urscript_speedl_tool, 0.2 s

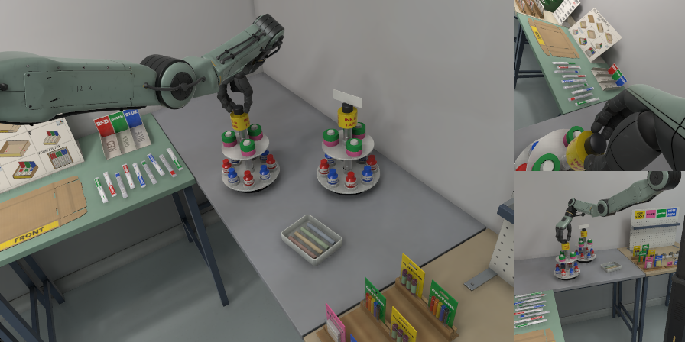R -144 606 1088, 0 100 0, -87 0 50, 34, tips 19 29 148, 31 82 150, 8 82 150, -14 48 80. Base. Camera 893, -9 62 78, 99 14 0

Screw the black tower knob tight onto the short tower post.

speedl(in_tool([0.000, 0.000, 0.000, 0.00, 0.00, 0.04]), a=5)
rq_move(196)
set_thumb([0.000, 0.020, -0.004])
set_index([0.000, -0.016, 0.000])
set_middle([0.000, -0.025, 0.000])
set_ring([0.000, 0.000, 0.000])
set_base([0.000, 0.000, 0.00])
